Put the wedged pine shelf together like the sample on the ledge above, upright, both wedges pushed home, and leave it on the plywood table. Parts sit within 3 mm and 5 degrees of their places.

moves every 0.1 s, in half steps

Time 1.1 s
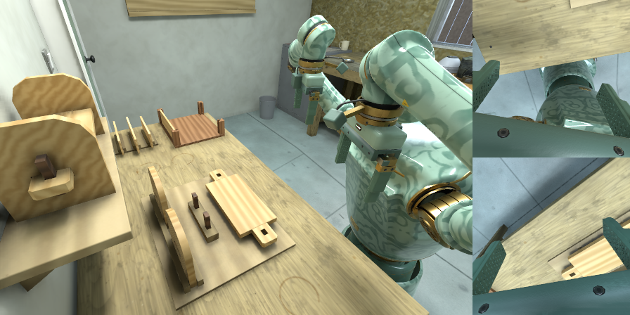C534 R553576418500600500508500400110e562550484 L561576341500600500491500600110e595554286

R502498500 L502498500
R502494500 L502494501
R504486501e513482501 L504486501e507486502
R506474500e521466503 L506474500500500502500e515470502
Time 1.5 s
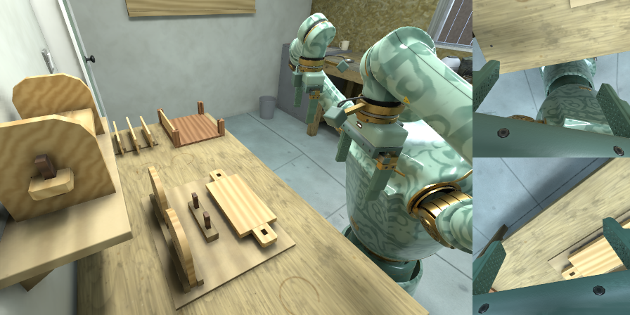C534 R553574418500600501508501400110e563549484 L562574341500600500491500600110e595553286

R508460500499500502500e525454502 L506460500e524452504
R506450500e527448500 L506452500e534436512
R502444501e530442495 L502444501e546424518
R500446502e527444493 L504444501499500502500e541430515
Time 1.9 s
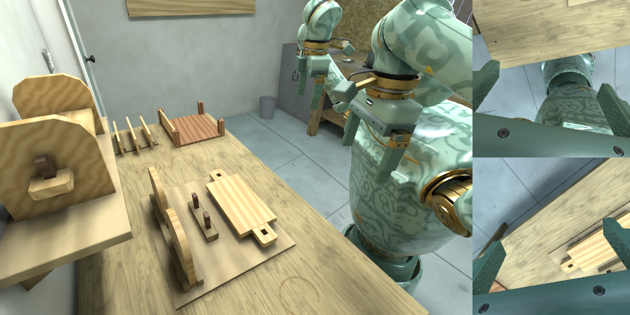C534 R554563418499600500508500400110e569538484 L563564341500600500491500600110e602540289

R502450500e523446494 L515442501499500504500e533440508
R502450500e523448494 L523438501500500506500e532446502
R502452500e521448495 L525436502500500506500e533446502
R502454500e519452495 L525438502500500506500e532448502
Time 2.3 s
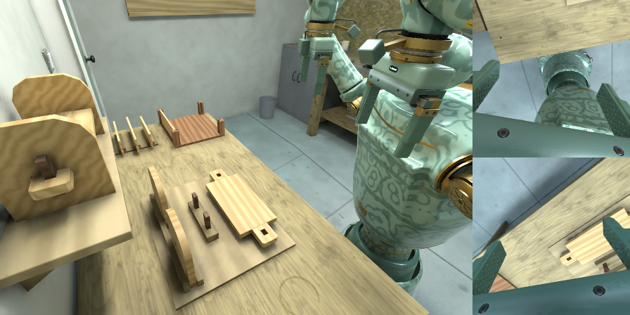C534 R554553418500600500508500400110e574526483 L567551342495600500490500600110e609527290

R500454500e519450493 L525436502500500506500e532448502
R498454500e517452494 L525438500500500506500e529448501
R498452500e517450494 L525438502500500506500e530448503
R500454500e517452494 L525440502499500504500e529450501
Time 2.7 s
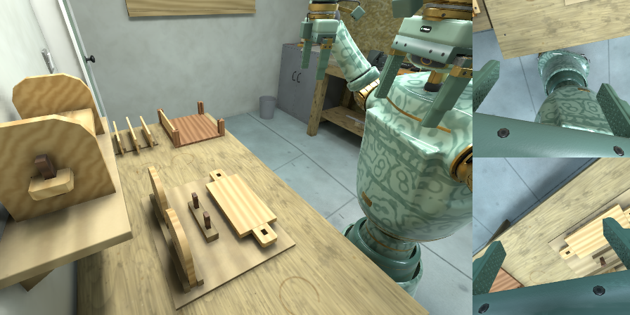C534 R554543418499600500508500400110e578516482 L572538342491600499490500600110e616516291

R500454500e517450494 L525438502499500504500e530448503
R500456500e515452494 L525440500499502504500e529450501
R498456500500500500500e515452494 L523442501499502504500e527450501
R498460500e511454495 L519448501499500504500e521452501
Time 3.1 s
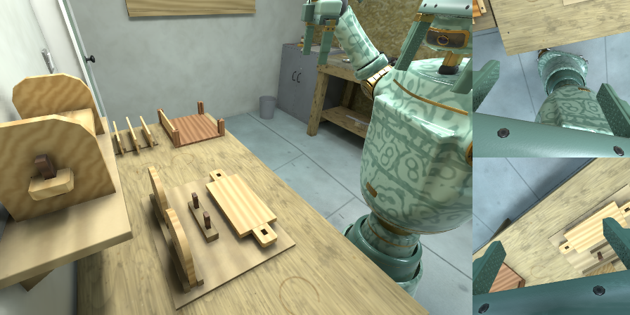C534 R553534418500600500508500400110e581505481 L577526342487599499491500600110e622505291

R498470500e508460498 L515460501e514460499
R498484500e504476499 L508476500500500502500e510476498
R498494500 L504490501
R498498500
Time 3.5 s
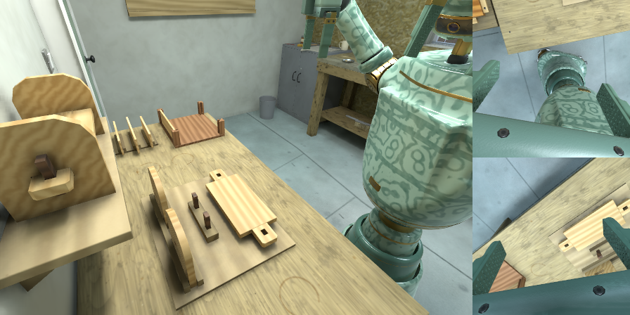C534 R553531418500600500508500400110e582500481 L578522342486599499490499600110e624499291

R500496500500500500500
R502496500
hold
hold
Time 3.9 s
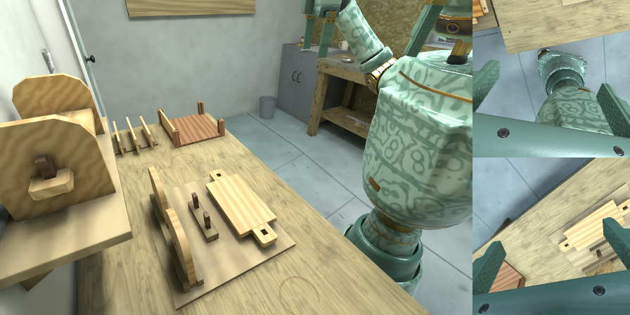C534 R553531418500600500508500400110e582500480 L578521342486599499491499600110e624499291

L500498500 B502498503
B506495507
B510491512
B513488516
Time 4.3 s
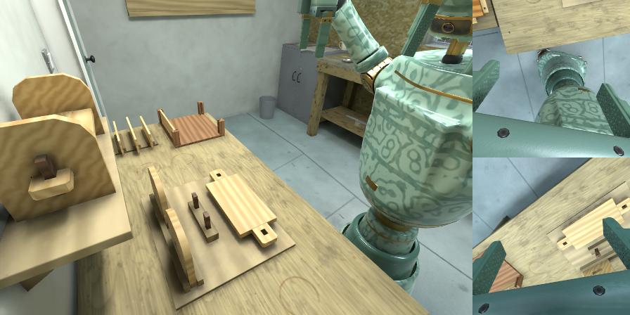C534 R549531418500600500511500401110e578500481 L577521343486599499488499599110e624499292

B516485520
B519483524
B522480528
B525478531
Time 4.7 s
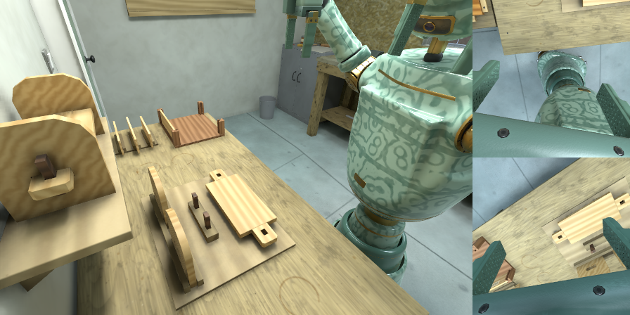C534 R540531416500600500518500402110e565500482 L573521344486599498481499598110e623499297

B527476532
B528475534
B529474536
B531474538
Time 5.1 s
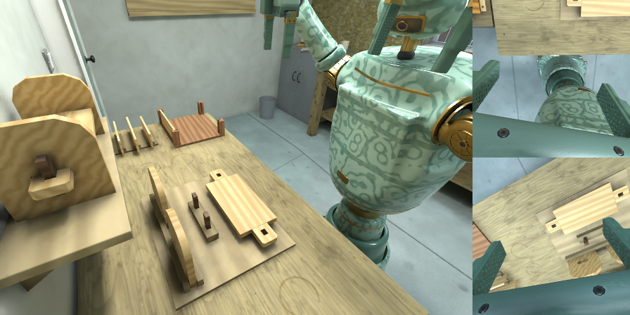C534 R526531414500600500528500404110e545500481 L566521345486599496471499596110e621499303

B531473538
B530473537
B530474536
B529475535
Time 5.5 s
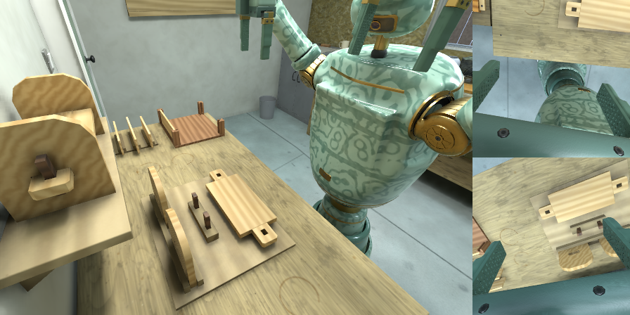C534 R511531410500600500538500407110e523500479 L559521346487599495461499592110e618499310

B527476533
B524478531
B522481527
B519483524
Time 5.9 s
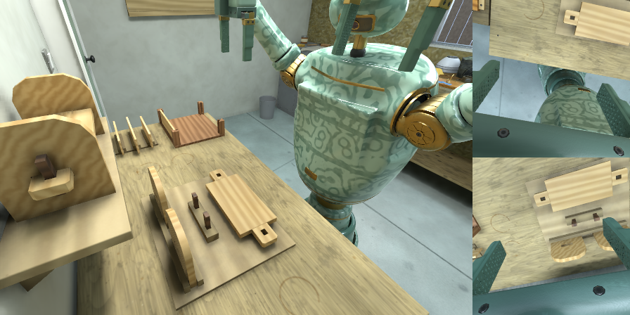C534 R500531405500600500546500411110e505500475 L553521346487599494453500588110e615499315

B516485520
B513488517
B510491511
B506494507
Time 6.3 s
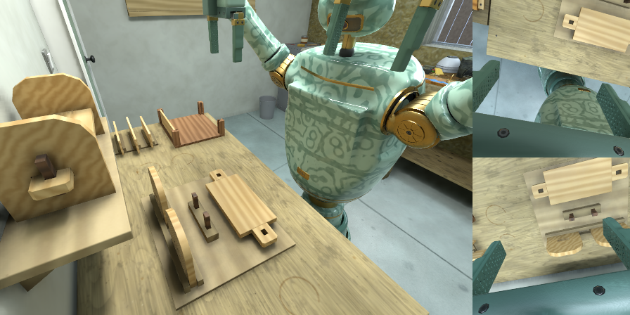C534 R495531403500600500550500413110e495500472 L550521345488599493449499586110e613499318

hold
hold
hold
hold
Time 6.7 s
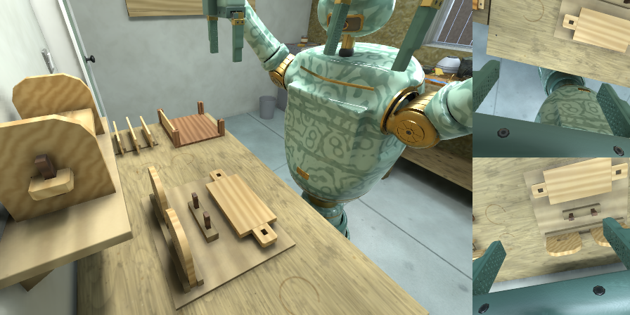C534 R495531403500600500550500413110e495500472 L550521345488599493449499586110e613499318

hold
R493510498500508500500 L496512501500494500500e489508490
R484522492500518500500 L494528501500488500500e478520477
R467546482500532500500 L486552503501478498500e462536464
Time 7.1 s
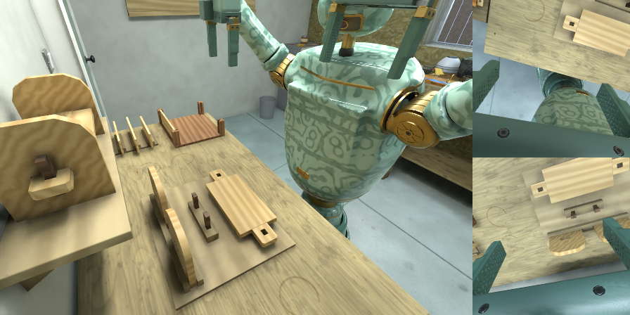C534 R492534401500600500542500409110e493501471 L549525346488599492444500583110e611501316

R450568471500546500500 L478576503503466497500e457542461
R436586464500560500500 L472600503503456497500e456546464
R429594462500568500500 L470612505503450497500
R426600461500572500500 L469618508505446497500
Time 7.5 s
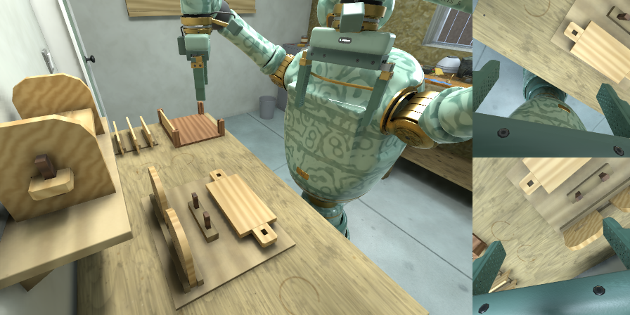C534 R479552394500600501499501400110e486511466 L543547346493599491420500560110e602511308

R426600459498572500500 L469620508505446497500
R426600459498572500500 L469620508506446499500
R426600461500572500496 L469618508504446499500
R428600460500572500500 L469618508504446499500
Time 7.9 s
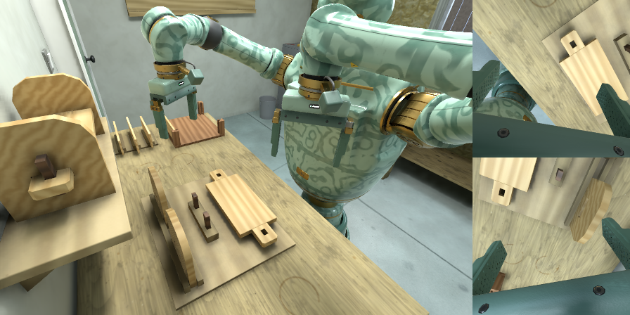C534 R464574385501600501449501414106e480524457 L537572348498600493403500525110e591522303

R426602461498572500493 L467622508506446499500
R434594465499564502500 L465622509506446500500
R445580470499554502500 L465618509504446501493
R462556479499540502500 L465618509505446503500
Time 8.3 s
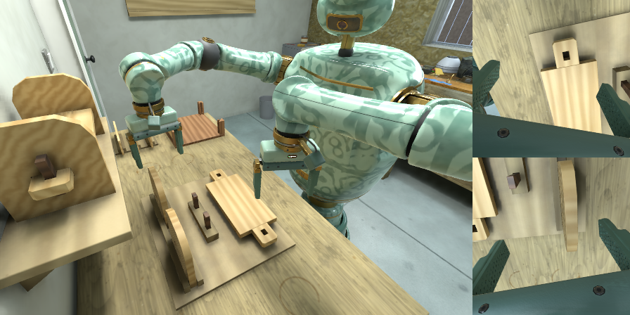C534 R451592378501600500417501444101e478537447 L529597350501600496401501486103e581536301

R476536487499526502500 L461616508505446503483
R488514495 L461602508505452503500
L463586507503460503497
R500498500500500500500 L472560505500472502500
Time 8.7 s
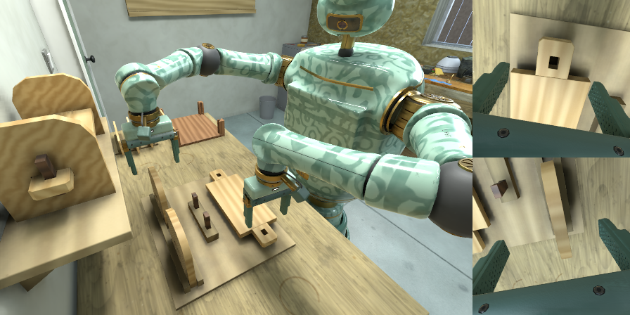C534 R449596377500600500413500450101e478541444 L522618351501600500410501456090e573550302

L482536502500482502500
L492516500500490502500
hold
hold
hold
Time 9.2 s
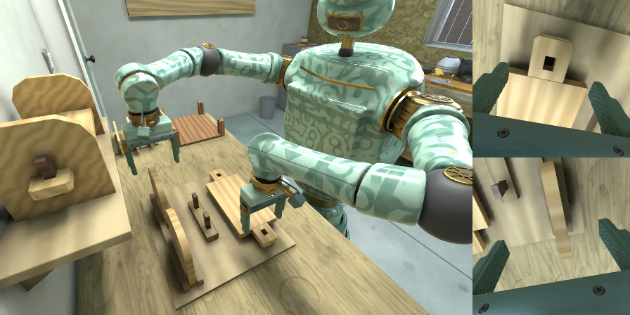C534 R449596377500600500413500450101e478541444 L520621351500600500413500450090e571554302

hold
hold
R502498501
L500496500
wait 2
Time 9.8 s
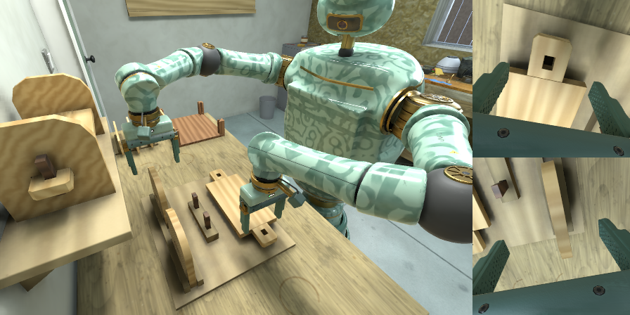C534 R449596377500600500413500450101e478541444 L520621351500600500413500450090e571553302

hold
R495510497 L504510501
R490524494 L507522502500500500489
R488548493 L509540502
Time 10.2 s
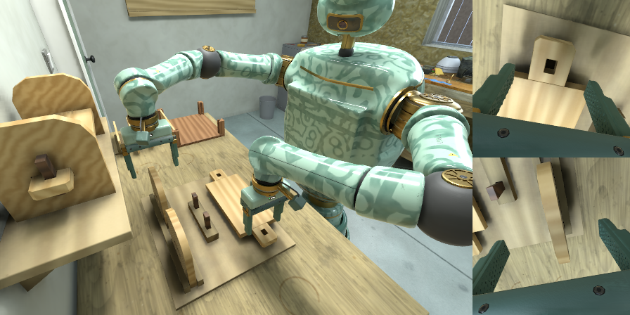C534 R448599376500600500413500450101e479542442 L520624351500600500413500450079e571555302

R490562494500500500471 L508552500500500500485
R495558497 L506554500
R500540500498500500463 L500544502
R500526500 L498528507
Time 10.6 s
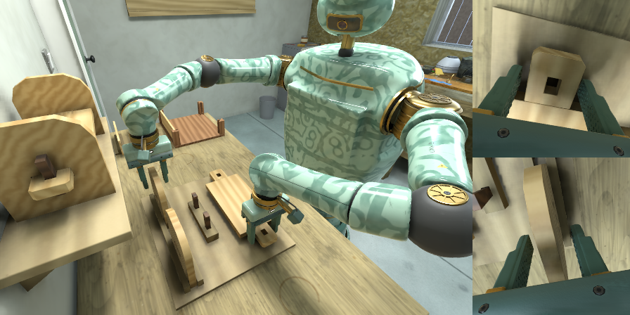C534 R447610375501600500413500450044e478549441 L521634352501600500413500450064e571561302

R500520502500500502490 L498514509
R500512500 L498504507
R502508500500500500500
R502504501
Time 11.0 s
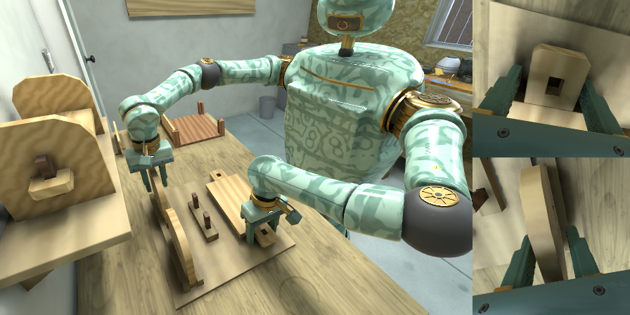C534 R447613375500600500413500450034e478551441 L521636353500600500413500450064e569562303

hold
hold
hold
R500498500500500500466 L502498501500500500460
L502498501500500500460
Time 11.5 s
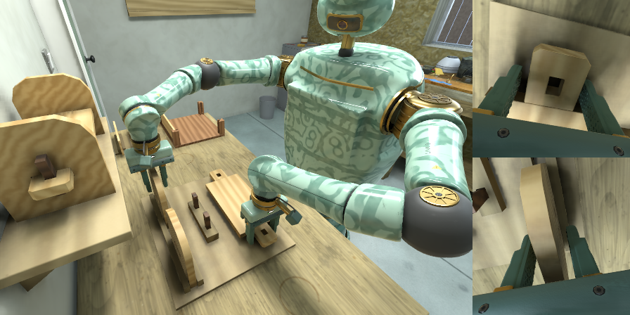C534 R447613375500600500413500450029e478551441 L521636353500600500413500450062e569562303

L500498500500500500460
L500500500500500500490
L500500500500500500490
L502500501500500500490
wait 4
R502488500 L500488500502500501500
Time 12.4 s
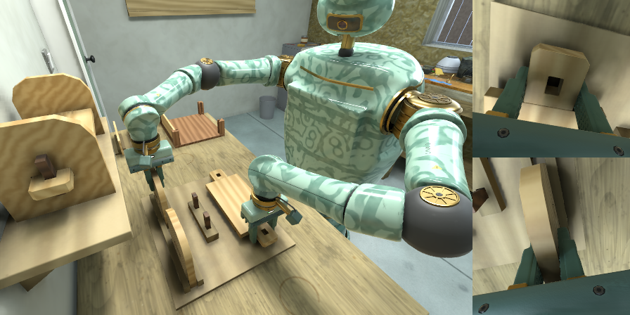C534 R447613375500600500413500450016e478551441 L521635353500600500413500450048e569562303

R502472501 L500474502
R501450504500502500500 L499454502505500505500
R500440516500506500500 L499440502508500506500
R494454551501518496500 L500432502507500504500
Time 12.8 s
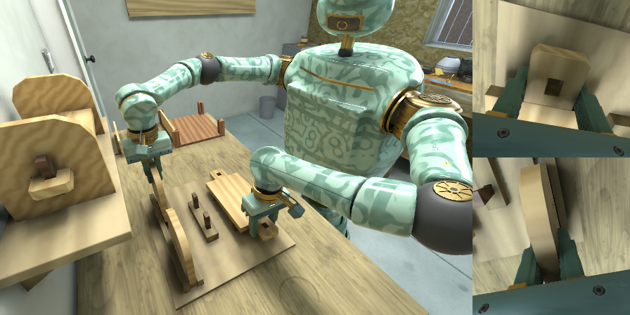C534 R446604377500600500412500452016e478546442 L520628353498600502413500450048e572558302

R487482590502534493500 L502436501
R484500617503546489500 L500448502502500501500
R491504622503552487500e473510614 L500464502
R512506614503562487500e483514622 L502480501
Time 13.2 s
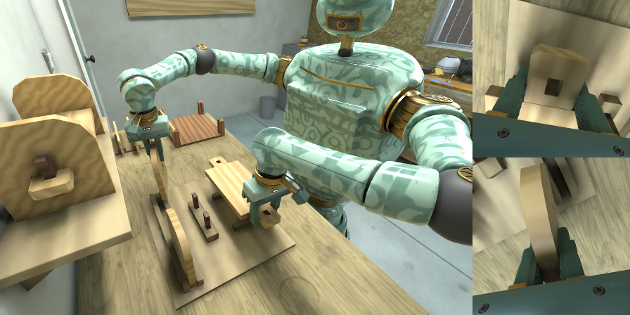C534 R443603398507600500402507480016e472545463 L521617353497600504413500451048e573553301

R536508604501572487500
R559506588499580488500
R574506572499584486500
R586506555497584488500 L500498500502500501500
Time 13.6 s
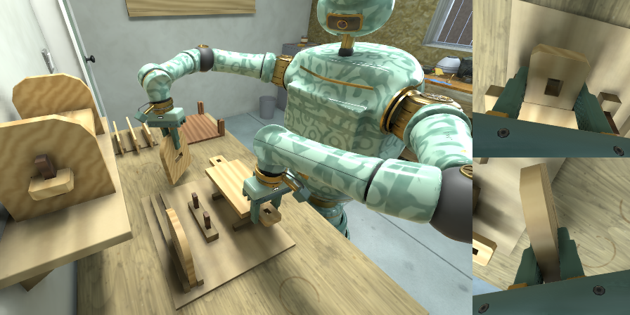C534 R453605416513599494407515534016e471549488 L521616353498600504413500450048e574552301

R589504544496582491500
R585504537496576491500
R576504531496568493500 L502496501502500501500
R555504521497550495500
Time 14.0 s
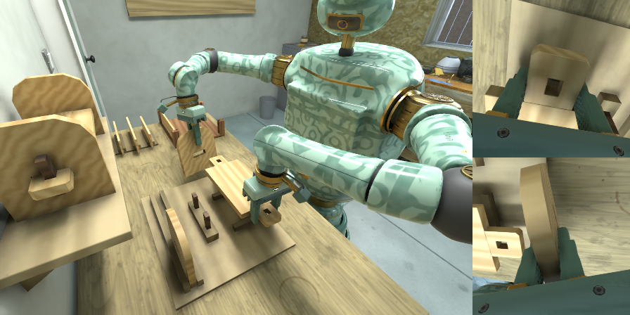C534 R470606425512598483439520577016e475554506 L521616353497600504413500450048e574552301

R534500514497532497500
R516500506
hold
hold
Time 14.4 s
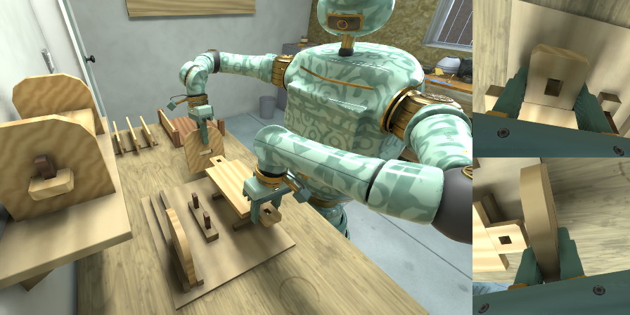C534 R474606426511598481451522584016e477556510 L521616353497600504413500450048e574552301

R502498501
L500498502
hold
R500498500500502500500
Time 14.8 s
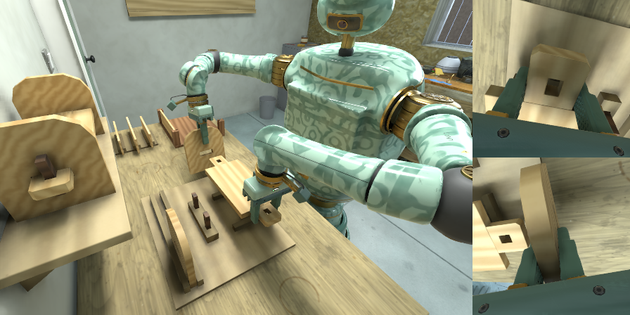C534 R474606427511598481451522584016e477556510 L521616353497600504413500450048e574552301

hold
hold
L500498502
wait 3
R512506497496500499500
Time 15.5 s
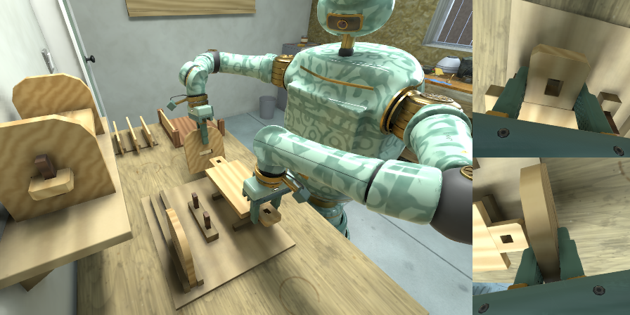C534 R474606426511598481452522585016e477556510 L521617353497600504413500450048e574552301

R521516493493500498500
R528524489491500496500
R531524484490500494500
R527512483
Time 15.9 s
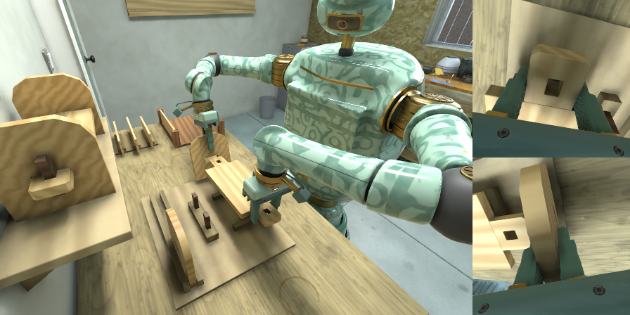C534 R480611424514596475453529583016e478559511 L521617353497600504413500450048e574552301

R518498483
R509490487
R506490492
R505490495
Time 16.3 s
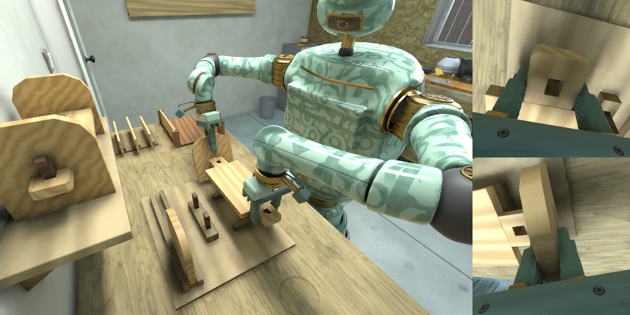C534 R482610421514596474453529583016e477559509 L521617353497600504413500450048e574552301

R505490495
R504490493502500501500
R504492493505500503500 L502498500502500501500
R504492493510500506500
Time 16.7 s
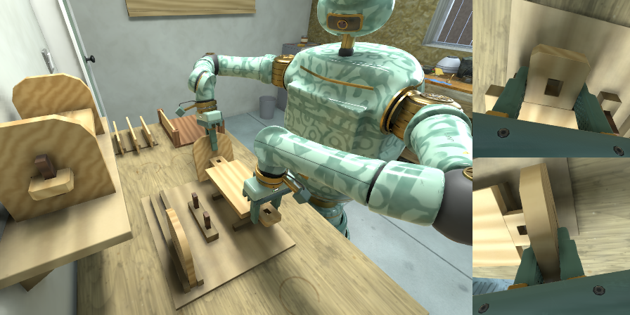C534 R482609420512597477452526584016e476558506 L521617353497600505413500450048e574553301

R506494492512500507500
R506496492512500507500
R506496492512500507500
R508496490514500507500
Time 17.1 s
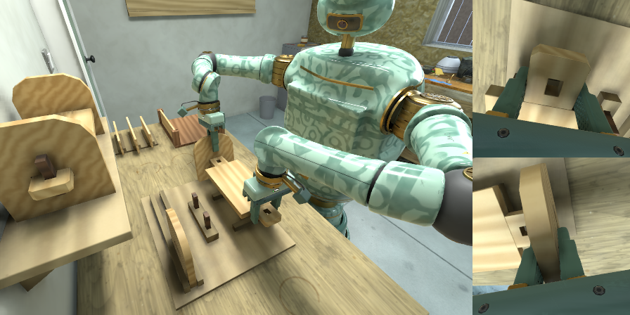C534 R483608418506599486451515586016e473556499 L521617353497600505413500450048e574553301

R511496485514500507500
R513496476509500504500
R517496469505500503500
R520496466
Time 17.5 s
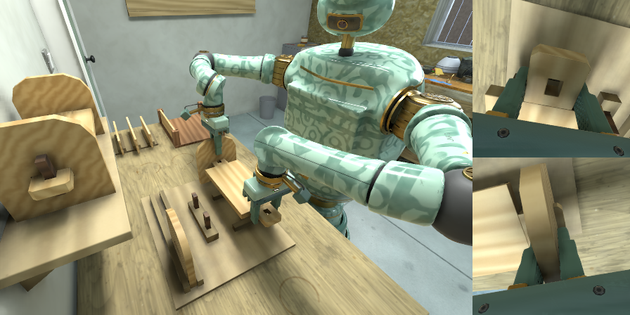C534 R487608413503600493451508587016e471553490 L521617353497600505413500450048e574553301

R522496464
R516496473496500499500
R510496483493500496500
R506498492493500496500
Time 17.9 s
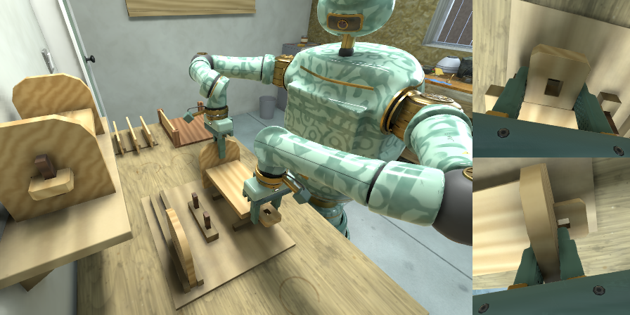C534 R489607408504599490451510586016e470554484 L521617353497600505413500450048e574553301

R504498499
hold
hold
L499500504500500500524
hold
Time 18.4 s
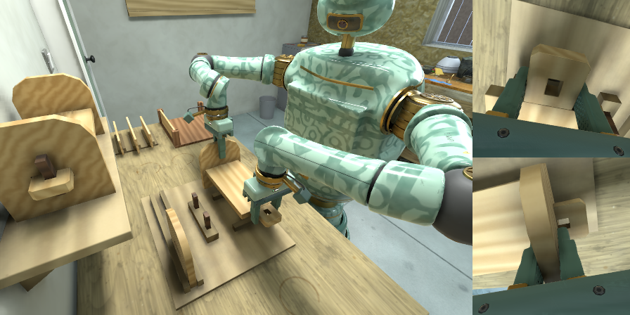C534 R489608408505599490451511586016e470554484 L521617353497600505413500451057e574553301

L500500502
hold
L502492500
L502482500
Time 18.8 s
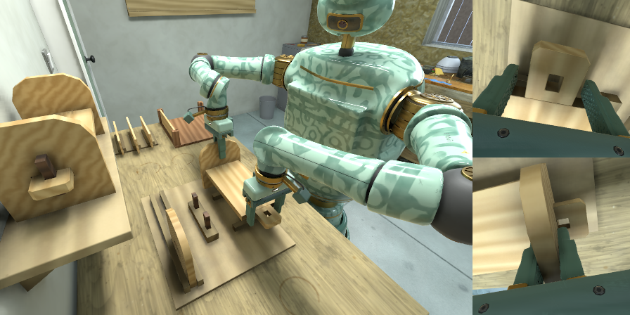C534 R490608407505599490451511586016e470554484 L521616353498600505413500450072e574552301

R502494500 L500460498
R500488500502500501500 L495436495498500500500
R500482500505500503500 L472426488498500499513
R502480500505500503500 L436434477498500499500
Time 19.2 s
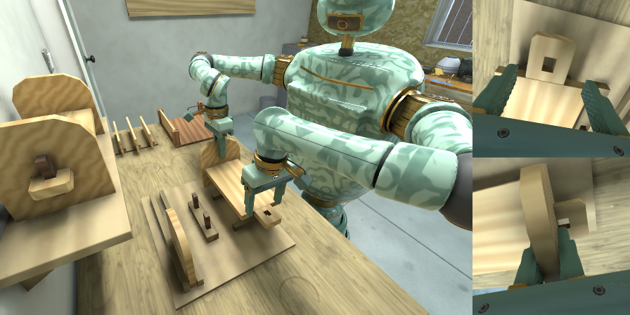C534 R490606407504600492451509587016e470553483 L518605351498600504413500450085e574546302

R500486500 L406448470498500499511
R500492500 L393458467498500499500
L390468465496500499504
L389478462
